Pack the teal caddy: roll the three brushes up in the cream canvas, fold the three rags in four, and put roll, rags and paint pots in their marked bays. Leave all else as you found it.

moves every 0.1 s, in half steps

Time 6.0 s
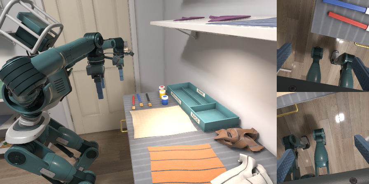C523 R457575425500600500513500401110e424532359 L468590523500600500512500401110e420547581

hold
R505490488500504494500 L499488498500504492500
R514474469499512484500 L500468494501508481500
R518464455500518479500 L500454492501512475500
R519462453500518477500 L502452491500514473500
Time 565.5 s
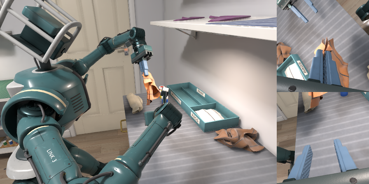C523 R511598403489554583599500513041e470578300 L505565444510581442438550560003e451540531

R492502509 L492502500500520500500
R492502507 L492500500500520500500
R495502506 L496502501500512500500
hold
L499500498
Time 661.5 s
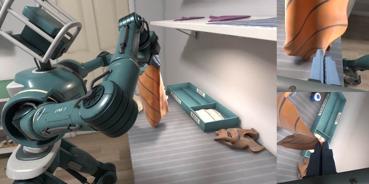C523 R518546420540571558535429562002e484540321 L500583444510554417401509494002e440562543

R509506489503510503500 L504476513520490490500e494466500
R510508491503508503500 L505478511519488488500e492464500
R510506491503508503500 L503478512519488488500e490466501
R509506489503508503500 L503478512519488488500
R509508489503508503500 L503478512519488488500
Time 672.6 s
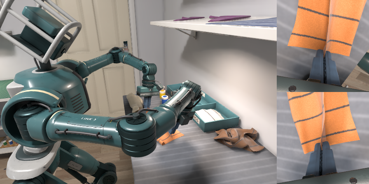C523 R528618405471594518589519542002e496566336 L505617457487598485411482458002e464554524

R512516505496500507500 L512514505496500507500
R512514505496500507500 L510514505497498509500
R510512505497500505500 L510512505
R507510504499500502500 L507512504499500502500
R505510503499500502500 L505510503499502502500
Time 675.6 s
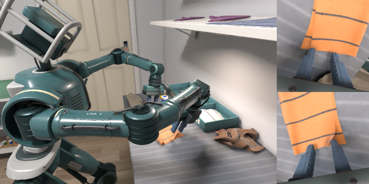C523 R534617407467593516588523542030e498565345 L511617460482597484412477458030e466554522

R504468501505502488503e496480480 L506468500505502488504
R495476504503514491500 L509478495501514489500
R484486503502526493503 L511486488497526490503
R480490502502532493500 L514492485495530491500
R480490502500534494504 L514492485493532492503
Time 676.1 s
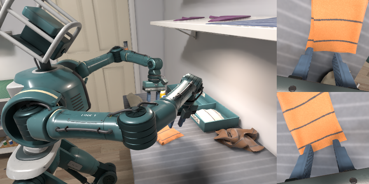C523 R531612408480595523595513527036e496562336 L513611458490598485405486473037e466552521

R480490502500532494500 L514492485493532492500
R480492502500532494503 L514492485496532493504
R480492502500532494500 L514492485495532491500
R480490502502532493503 L514492485493532492503
R479490500502532493500e486482475 L514492485493532492500e507498489
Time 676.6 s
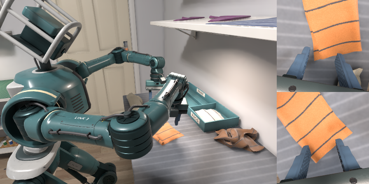C523 R526609409495596528600506497046e492559327 L517609454492598482400493505047e468553518

R481492499500532494504 L514492483495530491503
R481490499500532494500 L514492483495530491500
R480492502500532494500 L514494485496532493500
R479498513501534496500 L512500484495534497500
R479504521500536500500 L511506480496534499500
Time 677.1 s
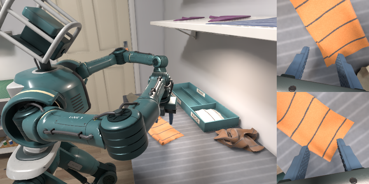C523 R520607410510596528594500466050e490555324 L521607449492598480406500535050e471554515

R479506527500536500500 L510508478498534501500
R477508528500536500500 L510510478499536502503
R476508526501536502500 L510508478499536502500
R478508525501534502503 L510508478498534501500e519506465
R478506525500534500500 L511510480496534501500e517502466
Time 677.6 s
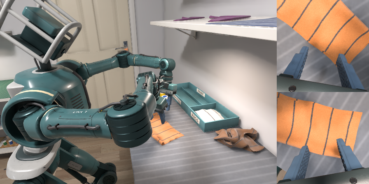C523 R514609417519596523577500436053e492553330 L524609443484597482423499564053e477557505

R477506528500536500500 L511510480496536501500
R477508528502536499500 L511510480498536501500
R478508525502536499500e509488537 L510508478499534502500
R476506524500536500500e509484543 L510508478499534502500
R478506523500532500500e508490541 L509508483498532501500
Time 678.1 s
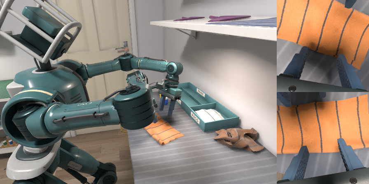C523 R508611424526595515551500414053e495549341 L526612437476596486449500586053e481560494

R487504514500520500500e505496524 L507506489498520501500
R495502506e502498506 L503502495500508500500
hold
hold
R499508498500500500509 L500510500500500500510
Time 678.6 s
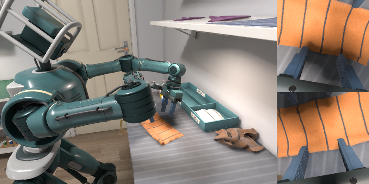C523 R506612426528595513543500410053e496549344 L527613436475596488458500591053e482560491

R499518496501500502516 L498518499500500500518
R496522495 L497522497
R496522495500502500509 L496520495500500500517
R498522494 L496520495
R496520495 L497520497500502500500
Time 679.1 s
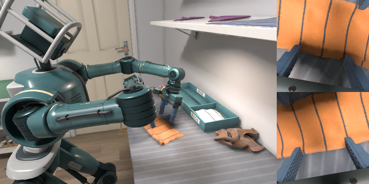C523 R506617425527595513542500409078e496552344 L526618435475596488458500591079e482563491

R499522496 L498522499
R500526500 L498522499
R500526500 L499520498
R500524500 L500520500
R500518500 L500516500
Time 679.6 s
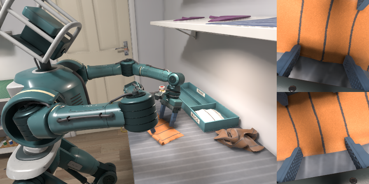C523 R506624424528595513542500409078e497555344 L526624435475596488459500591079e482566491

R500512500 L500510500
R500508500 L500506500
R500508500 L500506500
R500508500 L500508500
R500510500 L498510501
